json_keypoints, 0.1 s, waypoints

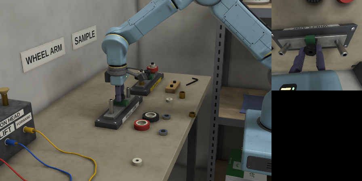R 604 175 916, 0 0 -100, -13 99 0, 31. Camera 191 1119 1337, 33 -87 -36, -94 -34 -3
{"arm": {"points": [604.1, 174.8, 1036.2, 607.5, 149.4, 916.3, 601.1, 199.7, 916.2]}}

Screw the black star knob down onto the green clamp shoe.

{"arm": {"points": [611.1, 172.5, 1036.2, 607.6, 163.1, 916.2, 615.1, 182.4, 916.3]}}
